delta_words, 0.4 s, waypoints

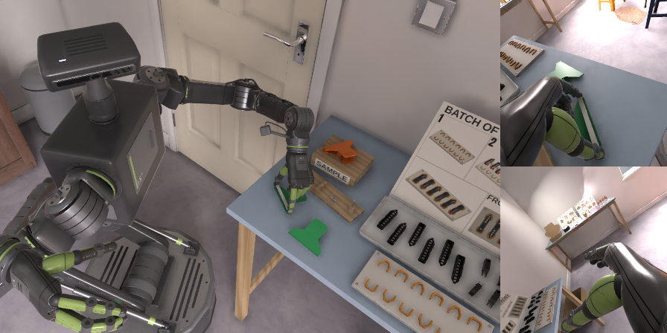R -178 556 279, 91 27 30, 33 -6 -94, 96, tips 15 -12 123, 21 106 124, 4 106 125, -13 107 122, -28 104 102. L 135 874 700, -25 97 -8, -31 0 95, 61, tips 15 5 124, 15 -98 125, 6 -43 72, -10 -40 64, -21 -40 58. Base. Camera 892, 3 73 68, 100 -5 0

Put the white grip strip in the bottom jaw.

R right 0 tipaway 0 L right 0 open 9t500507499i500495499m500500502r500500500l500500501 B500500500
